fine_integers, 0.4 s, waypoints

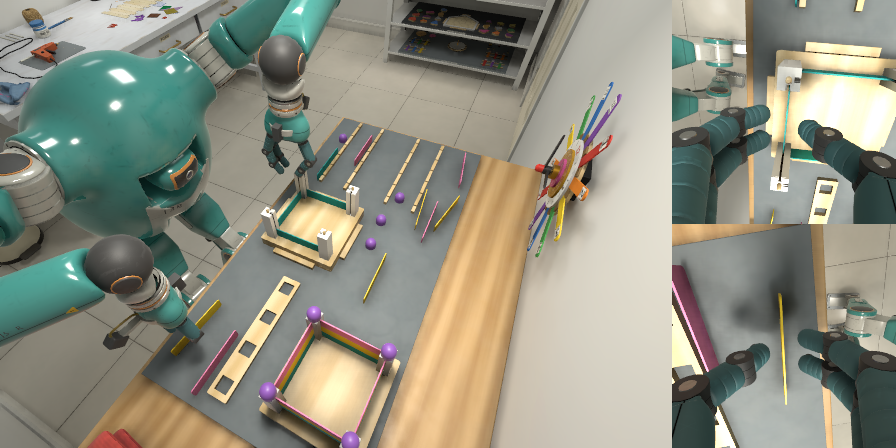R 408 -248 62, -8 0 -100, -100 2 8, 22, tips 0 -20 146, 12 19 147, -12 19 147. L 397 114 151, -8 -1 -100, 99 11 -8, 22, tips 0 20 145, 12 -19 147, -12 -19 147. Camera 774 -295 651, -34 51 -79, 85 52 -3
40775,-24787,6249,21624,-22055,-871,2198,0,-2007,14588,1151,1894,14653,-1152,1907,14651,39736,11404,15101,-20650,-22983,927,2181,0,2009,14535,1151,-1893,14672,-1151,-1871,14666

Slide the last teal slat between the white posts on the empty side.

40778,-24763,6236,21618,-22050,-867,2242,0,-2019,14586,1151,1961,14649,-1152,1974,14647,38582,23120,13891,-20784,-22831,774,2188,0,2021,14534,1151,-1903,14666,-1152,-1881,14661
